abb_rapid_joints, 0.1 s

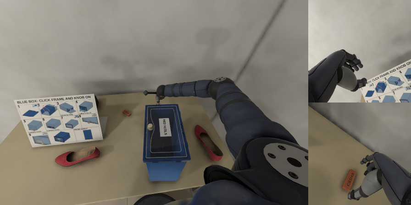R joints 76 43 -107 70 47 -46 80, 667 -351 71, 0 0 -100, 91 -42 0, 60, tips 15 -4 124, 15 98 125, 6 43 74, -10 40 66, -21 39 59. L joints 115 83 -106 123 45 -31 54, 570 302 454, 62 -17 -77, -74 20 -64, 30, tips 15 -25 125, 21 -70 125, 4 -69 125, -12 -70 121, -28 -72 109. Torso joints 741. Base. Head -27 45. Camera 122 -37 695, 63 -32 -71, -46 -89 0
T_ROB_R: MoveAbsJ [75.8,42.7,-106.9,69.6,46.5,-45.9,79.7], vmax, fine, tool0;
T_ROB_R: g_MoveTo 60.3;
T_ROB_R: Set_thumb [15.0,-4.5,124.3];
T_ROB_R: Set_index [15.2,98.2,125.1];
T_ROB_R: Set_middle [6.4,43.4,74.4];
T_ROB_R: Set_ring [-9.8,39.9,65.8];
T_ROB_R: Set_little [-21.5,39.4,59.4];
T_ROB_L: MoveAbsJ [114.9,83.0,-105.8,122.7,44.9,-31.1,54.1], vmax, fine, tool0;
T_ROB_L: g_MoveTo 29.5;
T_ROB_L: Set_thumb [14.7,-24.7,124.5];
T_ROB_L: Set_index [21.2,-69.6,125.0];
T_ROB_L: Set_middle [3.6,-68.8,124.9];
T_ROB_L: Set_ring [-12.3,-69.6,121.4];
T_ROB_L: Set_little [-27.6,-71.8,109.3];
Set_torso [740.8];
Set_base [0.0,0.0,0.0];
Set_head [-27.2,45.1];

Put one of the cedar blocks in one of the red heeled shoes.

T_ROB_R: MoveAbsJ [71.2,39.5,-106.2,63.6,44.4,-43.2,81.8], vmax, fine, tool0;
T_ROB_R: g_MoveTo 60.1;
T_ROB_R: Set_middle [6.4,43.4,74.5];
T_ROB_R: Set_ring [-9.9,39.8,65.7];
T_ROB_R: Set_little [-20.8,39.5,58.8];
T_ROB_L: g_MoveTo 30.1;
T_ROB_L: Set_thumb [14.5,-24.7,124.5];
T_ROB_L: Set_index [21.1,-70.5,125.5];
T_ROB_L: Set_middle [3.7,-68.5,124.9];
T_ROB_L: Set_little [-27.6,-71.3,109.2];
Set_head [-27.1,45.1];
